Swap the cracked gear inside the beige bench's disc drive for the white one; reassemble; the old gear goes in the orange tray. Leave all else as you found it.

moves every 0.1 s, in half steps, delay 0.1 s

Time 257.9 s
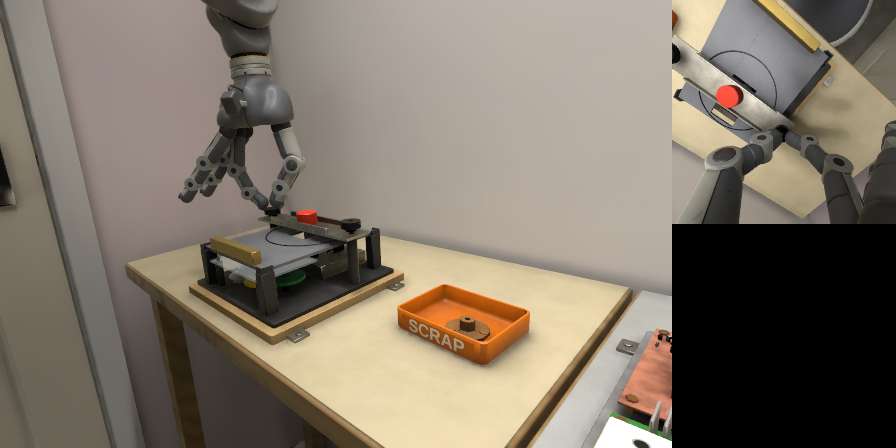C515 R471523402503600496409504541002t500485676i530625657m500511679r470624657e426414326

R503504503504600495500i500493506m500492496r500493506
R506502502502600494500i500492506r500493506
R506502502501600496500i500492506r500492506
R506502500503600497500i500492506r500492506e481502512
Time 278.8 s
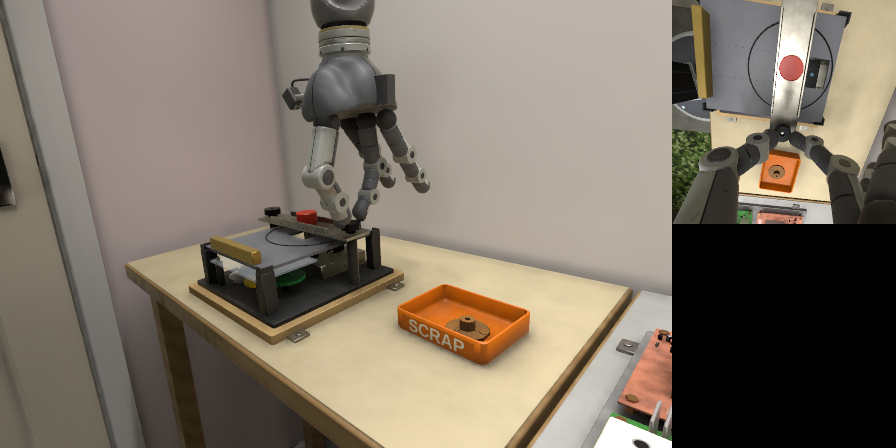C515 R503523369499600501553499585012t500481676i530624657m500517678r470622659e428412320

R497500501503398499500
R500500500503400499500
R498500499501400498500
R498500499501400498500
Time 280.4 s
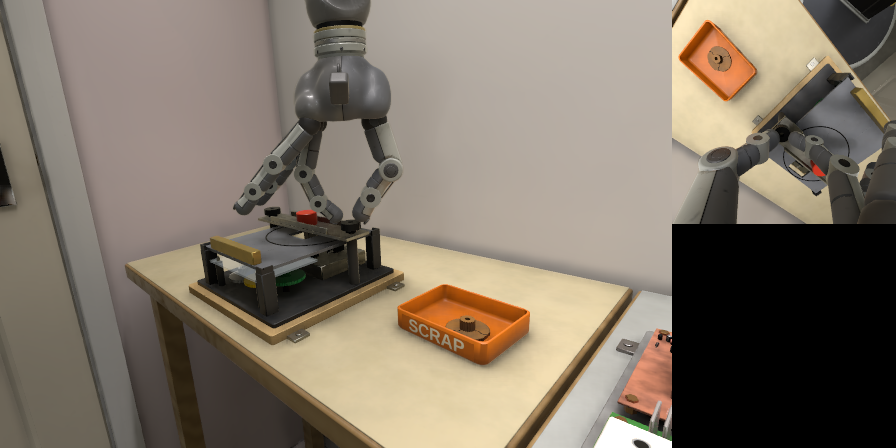C515 R502523369498600502401498512008t500483676i530624657m500514678r470621660e433411313

R500500500500526500500t500505500m500495500r500503497e493500508
R499502502500548500500t500506500m500495500
R499502502499572502500m500499500
R502502501497590503500t500501500m500498499
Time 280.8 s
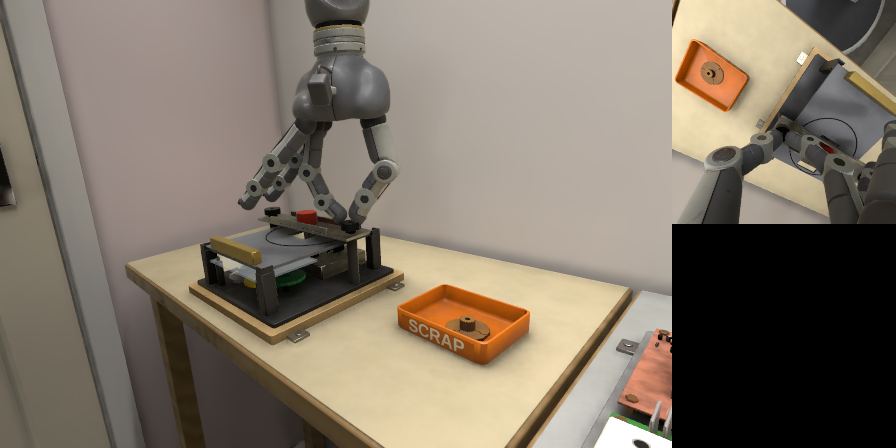C515 R502523369499600502411498546002t500487677i530624657m500512679r470621661e431411314

R502502501497600503500t500503498i500498502m500493497r500503498
R499502502499602502500t500505497i500493506m500489495r500498501
R502502501499600502500r500494505
R502502501499600502500i500492506m500490496r500492506
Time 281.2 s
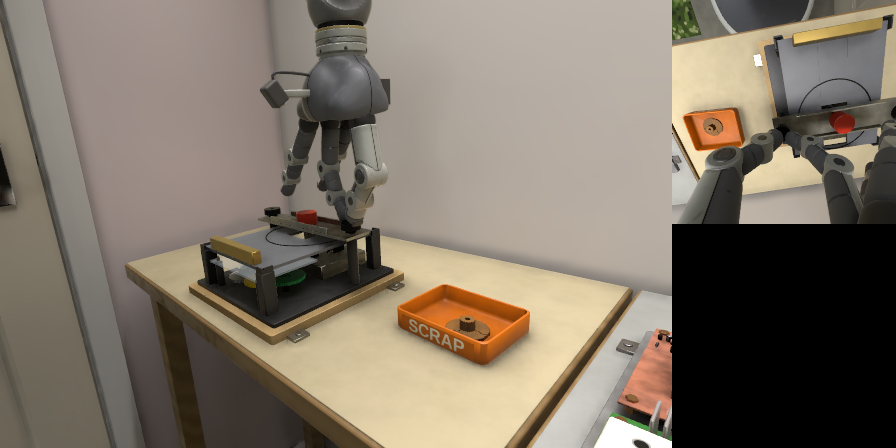C515 R502523369498600502468498595002t500487676i530620661m500512679r470619662e430411317

R502502501497600501500i500492506r500492506
R503502499497600503500i500492506r500492506e489506519
R503502499499600504500i500492505r500492505
R501502498499602502500i500492505r500493505
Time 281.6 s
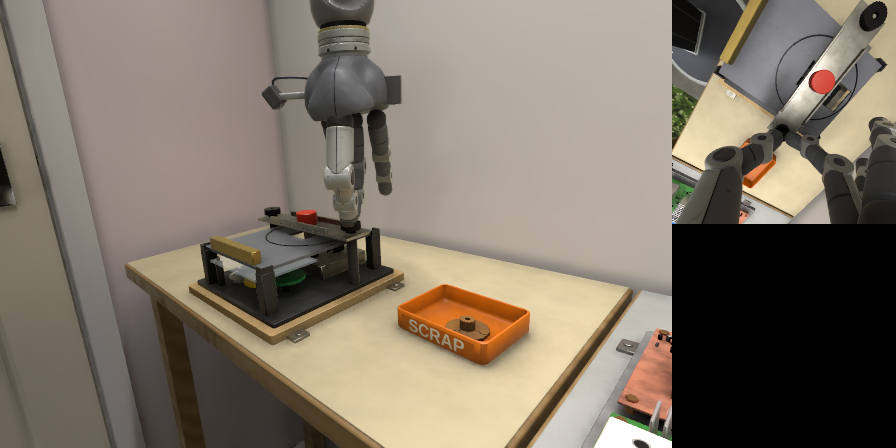C515 R503523369498600502544499590002t500486676i530611668m500511679r470610669e428412320

R501502496497604501500i500493504r500496502
R501502496497604501500i500492504r500497502
R501502496497604501500e485506522
R501502496499604504500i500494503r500497501
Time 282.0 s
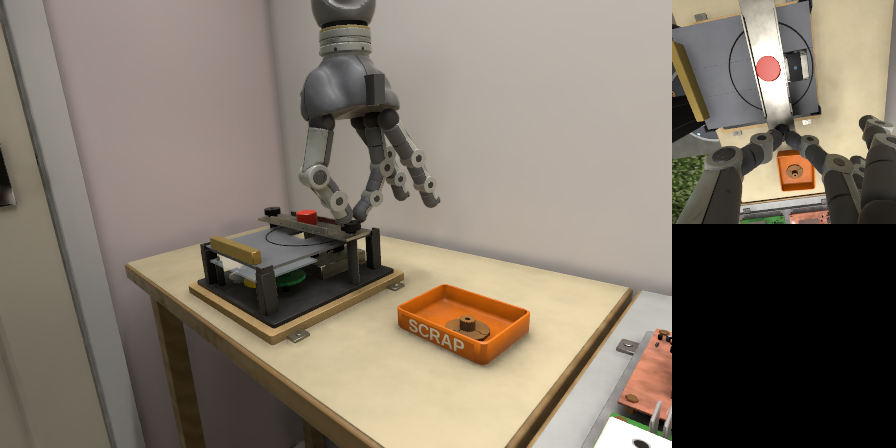C515 R503523369498600502595501530002t500486676i530601673m500511679r470605672e425413324

R500502496499604504500
R499502497497606503500
R499502497497608503500i500498501r500496502e477512532
R497502497497610503500
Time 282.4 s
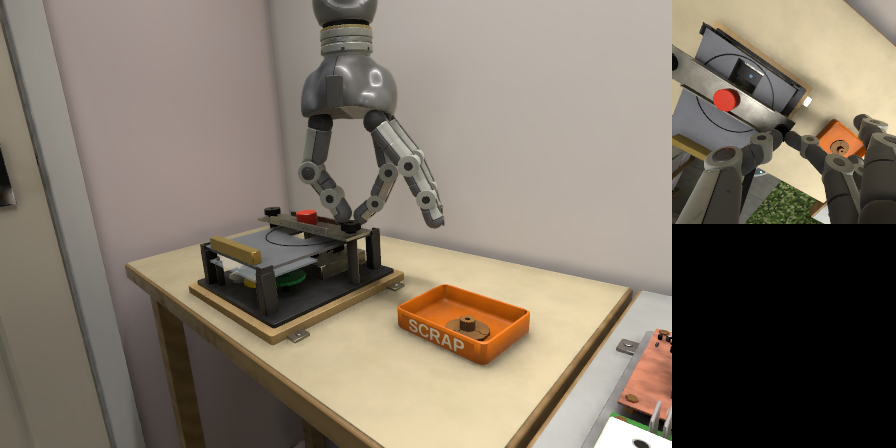C515 R503523368498600502587503451002t500486676i530598675m500511678r470602673e422415329

R496502499497612503500
R496502499497614503500
R496502499497614503500
R498502499497616503500e469534555
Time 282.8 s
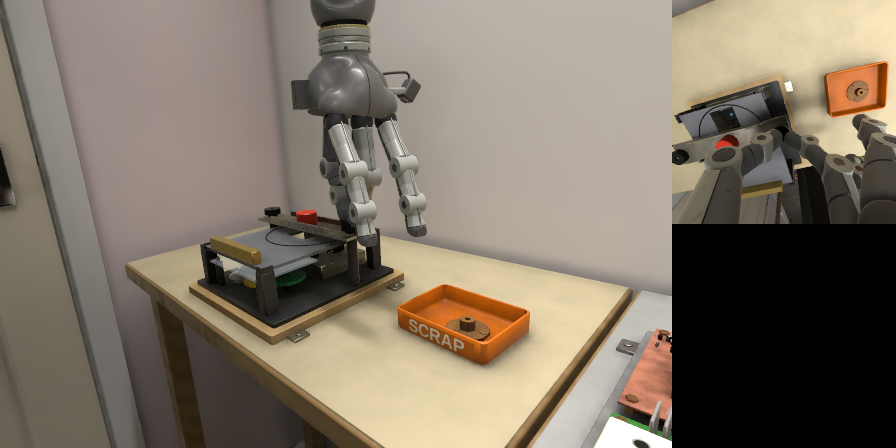C515 R502523368498600502518503402002t500486676i530597675m500511678r470599675e416419337

R497502501497616503500
R497502501497614503500
R497502501497614503500
R497502501497616503500
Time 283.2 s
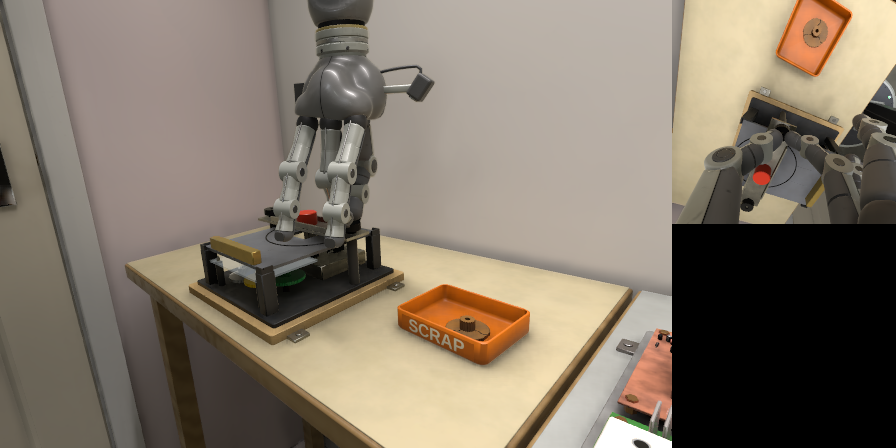C515 R502523368498600502434500424002t500486676i530597675m500511679r470599675e409429351

R499502502497616503500
R499502502497604503500
R500502500499560502500
R501502498499518502500
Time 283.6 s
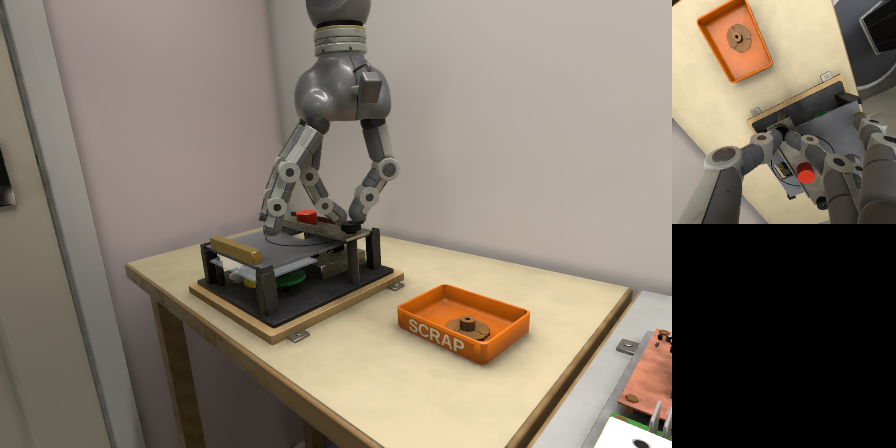C515 R501523369498600503401499486002t500486676i530597675m500511679r470599675e405441362

R501502498
hold
R501502498500498500500t500506498i500501500r500499500
R501502498500494500500t500503498i500508496m500495497r500507496
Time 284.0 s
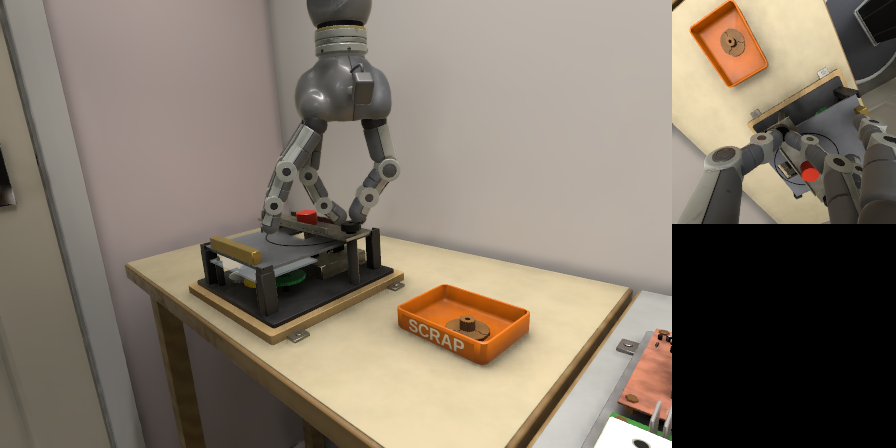C515 R501523369498600503401498487002t500486676i530598675m500511679r470598675e405441362

R501502498500488500500t500498499i500517490m500501498r500516490
R501502498500472500500t500495500i500516490m500505499r500521487
R501500498501450498500i500516489m500505500r500519487
R501500498501420498500t500495501i500514489m500505501r500513490
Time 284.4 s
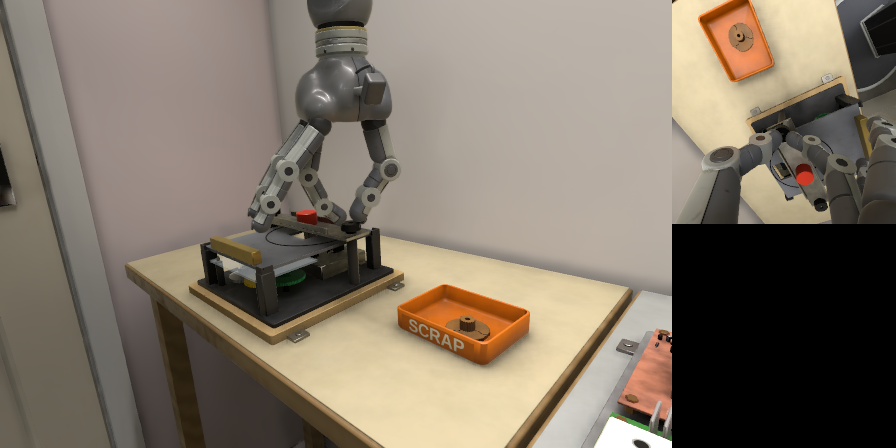C515 R502523368498600502406499465008t500484675i530615665m500515678r470618663e406437359

R501500498503396499500t500496501m500502501
R503500499503386497500m500501500
R503500497503386497500r500502498
R503500499503386497500
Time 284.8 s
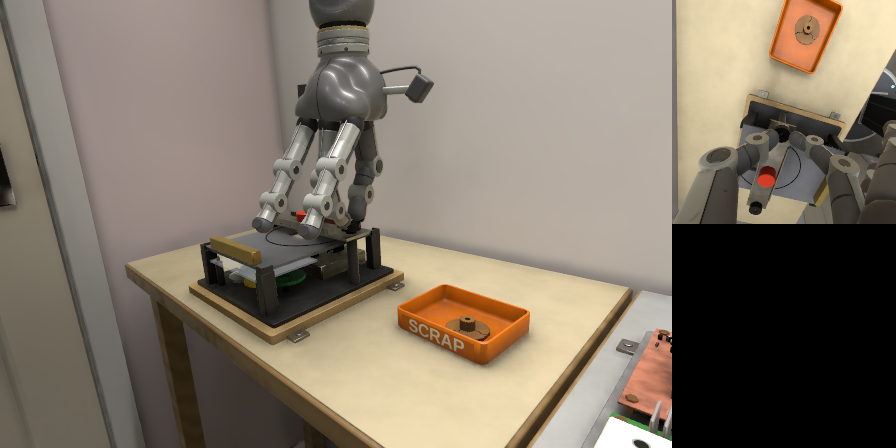C515 R502523368497600502464501407013t500481676i530624657m500517678r470623659e412425346

R504500500503384497500
R502500501503384497500
R502500501503386497500r500503497
R502498501503390497500
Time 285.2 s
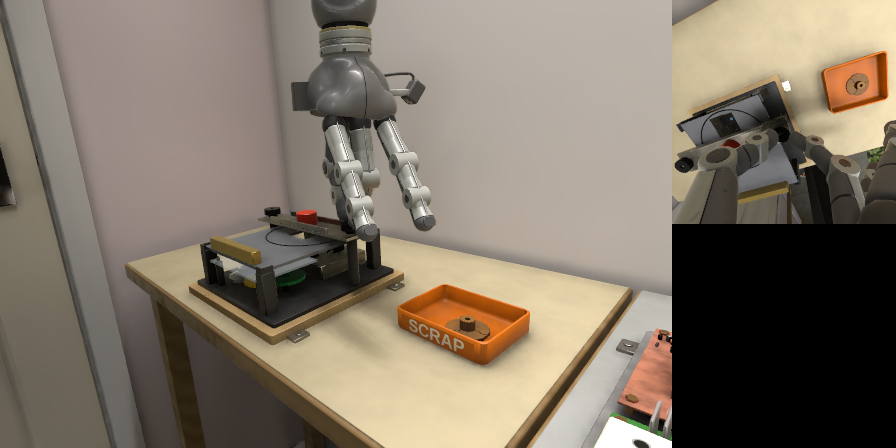C515 R503523368498600502551503414013t500480676i530624657m500517678r470623659e419417333

R501498503503392497500
R501500503503390497500t500501500
R501500503503390497500
R501500503503394497500e515494482
